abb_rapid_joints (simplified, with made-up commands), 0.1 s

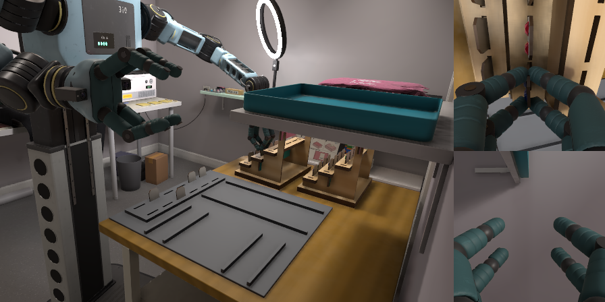R joints 54 96 -80 119 -64 -30 148, 552 -389 403, 99 14 -1, 1 0 100, 48, tips 18 -32 131, 19 32 131, -19 32 131, -19 -32 131. L joints 50 68 -75 96 -112 59 18, 476 355 125, 20 -3 -98, 95 -24 20, 0, tips 19 6 131, 19 -8 130, -19 -7 131, -19 7 130. Torso joints 806. Base. Camera 785 -735 470, -36 88 -31, 92 40 5
T_ROB_R: MoveAbsJ [53.5,95.8,-80.3,118.6,-63.7,-29.8,147.5], v10, fine, tool0;
T_ROB_R: g_MoveTo 47.8;
T_ROB_R: Set_thumb [18.5,-32.1,131.2];
T_ROB_R: Set_index [18.6,32.0,131.0];
T_ROB_R: Set_middle [-18.6,32.0,130.7];
T_ROB_R: Set_ring [-18.6,-31.5,130.9];
T_ROB_L: MoveAbsJ [49.8,67.7,-75.0,96.3,-112.3,58.6,17.7], v10, fine, tool0;
T_ROB_L: g_MoveTo 0.0;
T_ROB_L: Set_thumb [18.7,5.6,130.8];
T_ROB_L: Set_index [18.6,-8.2,129.6];
T_ROB_L: Set_middle [-18.6,-7.3,130.7];
T_ROB_L: Set_ring [-18.6,6.6,130.1];
Set_torso [805.9];
Set_base [0.0,0.0,0.0];

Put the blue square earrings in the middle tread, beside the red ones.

T_ROB_R: MoveAbsJ [53.5,95.9,-80.4,118.6,-63.8,-29.9,147.6], v10, fine, tool0;
T_ROB_R: g_MoveTo 48.0;
T_ROB_R: Set_thumb [18.5,-32.3,131.3];
T_ROB_R: Set_index [18.6,31.9,131.0];
T_ROB_R: Set_middle [-18.6,32.7,130.7];
T_ROB_R: Set_ring [-18.6,-31.6,131.0];
T_ROB_L: MoveAbsJ [50.1,68.7,-74.6,97.2,-111.2,58.8,16.3], v40, fine, tool0;
T_ROB_L: g_MoveTo 0.2;
T_ROB_L: Set_thumb [18.7,-3.7,126.6];
T_ROB_L: Set_index [18.6,5.6,123.3];
T_ROB_L: Set_middle [-18.6,8.7,122.7];
T_ROB_L: Set_ring [-18.6,-7.4,123.4];
Set_base [0.1,0.0,0.0];
